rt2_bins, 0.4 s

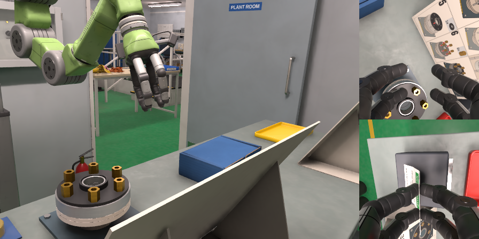R 718 -167 1039, 26 0 -97, -97 1 -26, 0, tips 19 -5 146, 18 6 146, -18 6 145, -18 -5 146. L 560 238 1141, 42 0 -91, 79 -50 37, 30, tips 18 23 146, 18 -23 147, -18 -23 147, -18 23 147. Base. Camera 997 -163 1269, -65 71 -27, 73 68 5

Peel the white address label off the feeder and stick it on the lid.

0 135 128 164 128 128 128 255 128 128 128 128 128 128 128 128 128 128 128 128 128 128 128 128 128 128 195 128 128 128 128 128 128 128 128 128 128 128 128 128 128 128
